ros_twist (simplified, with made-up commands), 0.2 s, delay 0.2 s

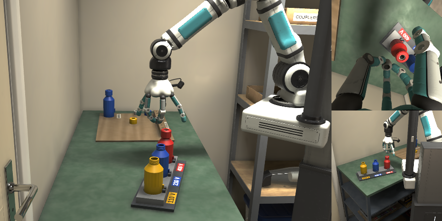R 443 323 186, 0 0 -100, -24 97 0, 21, tips 0 -17 146, 90 -29 145, 11 15 146, -11 15 146, -89 -29 145. Base. Camera -265 1391 581, 51 -81 -27, -84 -55 4

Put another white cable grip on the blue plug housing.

twist: {linear: {x: -0.154, y: 0.196, z: -0.011}, angular: {x: 0.01, y: 0.02, z: -0.06}}
gripper: {position: 0.006}
thumb: {thumb_x: 0.000, thumb_y: 0.000, thumb_z: 0.000}
index: {index_x: 0.000, index_y: 0.000, index_z: 0.000}
middle: {middle_x: 0.000, middle_y: 0.000, middle_z: 0.000}
ring: {ring_x: 0.000, ring_y: 0.000, ring_z: 0.000}
little: {little_x: 0.000, little_y: 0.000, little_z: 0.000}
cmd_vel: {linear: {x: 0.000, y: 0.000}, angular: {z: 0.00}}
